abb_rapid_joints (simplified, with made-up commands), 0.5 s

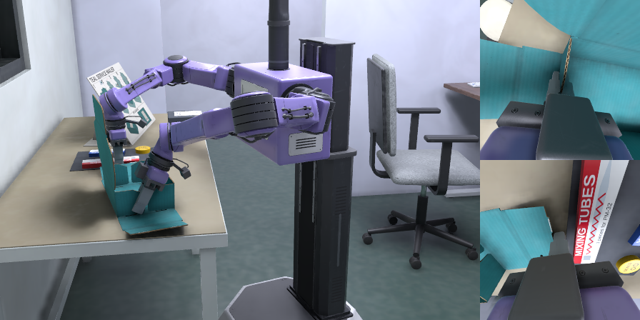R joints 103 63 69 105 -58 -95 70, 493 -298 22, 0 0 -100, -1 -100 0, 0. L joints 105 39 64 118 -96 -77 109, 515 108 24, 49 -1 -87, -1 -100 0, 6. Torso joints 591. Base. Camera 758 1451 585, -35 -88 -31, -93 38 -2
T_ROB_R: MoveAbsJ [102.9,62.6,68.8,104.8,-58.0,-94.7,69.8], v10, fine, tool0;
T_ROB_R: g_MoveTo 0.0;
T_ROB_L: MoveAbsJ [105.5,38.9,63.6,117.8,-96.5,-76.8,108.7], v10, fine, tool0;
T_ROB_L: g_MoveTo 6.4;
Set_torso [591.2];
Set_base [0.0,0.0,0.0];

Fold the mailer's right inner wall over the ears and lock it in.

T_ROB_R: MoveAbsJ [106.3,61.2,70.7,105.2,-50.3,-95.0,70.4], v80, fine, tool0;
T_ROB_L: MoveAbsJ [104.8,38.8,63.2,117.7,-98.0,-76.2,109.0], v10, fine, tool0;
T_ROB_L: g_MoveTo 1.4;
